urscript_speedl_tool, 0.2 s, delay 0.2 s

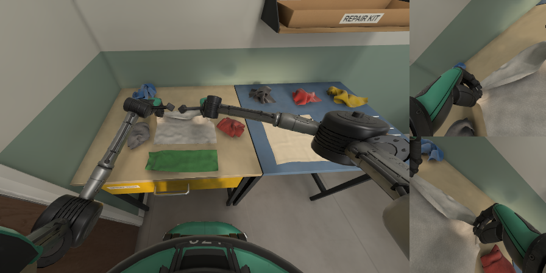R -1 468 490, -2 98 20, -8 -20 98, 0, tips 16 46 121, 21 59 125, 4 56 124, -13 53 122, -28 56 109. L -213 467 490, -1 98 21, 5 21 -98, 0, tips 16 -46 121, 20 -59 125, 4 -56 124, -13 -53 122, -28 -55 110. Base. Head 0 46. Camera 1300, 0 79 61, 100 0 0

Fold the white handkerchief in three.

speedl(in_tool([-0.002, -0.016, -0.060, -0.11, -0.01, 0.00]), a=5) # right
rq_move(255) # right
set_thumb([0.000, 0.000, 0.000]) # right
set_index([0.000, 0.000, 0.000]) # right
set_middle([0.000, 0.000, 0.000]) # right
set_ring([0.000, 0.000, 0.000]) # right
set_little([0.000, 0.000, 0.000]) # right
speedl(in_tool([-0.001, 0.016, -0.055, 0.11, 0.01, 0.00]), a=5) # left
rq_move(255) # left
set_thumb([0.000, 0.000, 0.000]) # left
set_index([0.000, 0.000, 0.000]) # left
set_middle([0.000, 0.000, 0.000]) # left
set_ring([0.000, 0.000, 0.000]) # left
set_little([0.000, 0.000, 0.000]) # left
set_base([0.000, 0.000, 0.00])
set_head([0.00, 0.00])
